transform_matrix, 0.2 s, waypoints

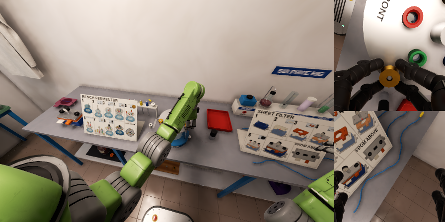R 425 -613 1119, 33 -47 -82, -82 -57 0, 126, tips 18 -74 147, 18 74 147, -18 74 147, -18 -74 147. L 574 -15 1007, 0 0 -100, 92 39 0, 15, tips 18 15 146, 18 -16 146, -18 -15 147, -18 16 146. Base. Camera 114 15 1568, 69 15 -70, 21 -98 0
right matrix: 0.469 -0.820 0.328 0.425 -0.673 -0.572 -0.469 -0.613 0.572 -0.001 -0.820 1.119; gripper: 0.126; thumb: 0.018 -0.074 0.147; index: 0.018 0.074 0.147; middle: -0.018 0.074 0.147; ring: -0.018 -0.074 0.147
left matrix: -0.392 0.920 -0.002 0.574 0.920 0.392 0.000 -0.015 0.001 -0.002 -1.000 1.007; gripper: 0.015; thumb: 0.018 0.015 0.146; index: 0.018 -0.016 0.146; middle: -0.018 -0.015 0.147; ring: -0.018 0.016 0.146
base: 0.000 0.000 0.000

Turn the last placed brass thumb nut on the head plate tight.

right matrix: 0.469 -0.820 0.329 0.424 -0.672 -0.572 -0.469 -0.613 0.573 -0.001 -0.820 1.119
left gripper: 0.008; thumb: 0.019 0.012 0.146; index: 0.018 -0.012 0.146; middle: -0.018 -0.010 0.147; ring: -0.018 0.012 0.146
